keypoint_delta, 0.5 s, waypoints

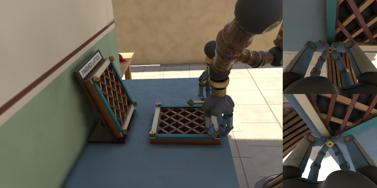R 305 654 1241, 0 100 0, -13 0 99, 17, tips 0 -18 178, 19 0 178, 2 19 178, -18 1 179. L 263 654 967, 0 100 0, -61 0 79, 17, tips 0 19 178, 18 0 179, -2 -18 178, -19 1 178. Base. Camera 713, -4 42 91, 100 9 0

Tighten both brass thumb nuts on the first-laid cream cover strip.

R500498499497501515502501486t501518490i476504485m493473483r527494483 L500498500512500489489500510t499482489i474506483m507527482r527494482 B500500500
